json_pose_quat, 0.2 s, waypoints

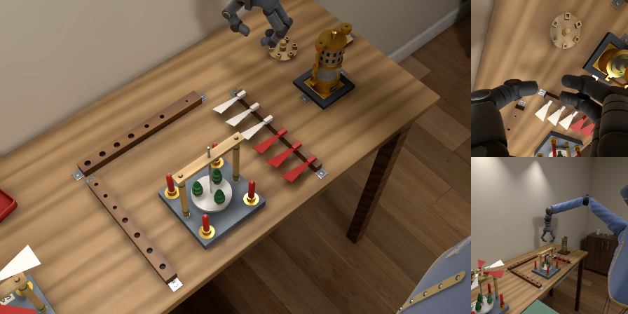R 800 -294 974, -4 0 -100, -96 -26 4, 34, tips 0 -29 159, 15 27 160, -15 27 160. Base. Camera 192 506 1972, 35 -42 -84, -76 -64 0
{"arm": {"position": [0.800, -0.294, 0.974], "rotation": [0.012, 0.794, -0.608, -0.018], "gripper": 0.034, "thumb": [0.000, -0.029, 0.159], "index": [0.015, 0.027, 0.160], "middle": [-0.015, 0.027, 0.160]}, "base": [0.000, 0.000, 0.000]}

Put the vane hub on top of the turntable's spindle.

{"arm": {"position": [0.808, -0.349, 0.959], "rotation": [0.014, 0.810, -0.585, -0.014], "middle": [-0.015, 0.028, 0.160]}}
